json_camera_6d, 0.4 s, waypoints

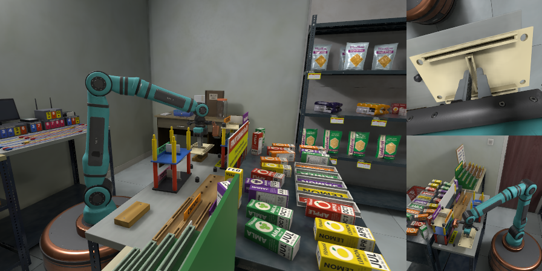R -19 64 1350, -1 97 24, 35 -22 91, 12. Base. Camera 458, 1 -97 -24
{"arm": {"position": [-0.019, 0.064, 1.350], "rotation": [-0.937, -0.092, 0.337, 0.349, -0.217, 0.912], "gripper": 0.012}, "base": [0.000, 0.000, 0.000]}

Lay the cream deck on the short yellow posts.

{"arm": {"position": [-0.017, -0.087, 1.309], "rotation": [-0.944, -0.089, 0.318, 0.330, -0.219, 0.918], "gripper": 0.000}, "base": [0.000, 0.000, 0.000]}
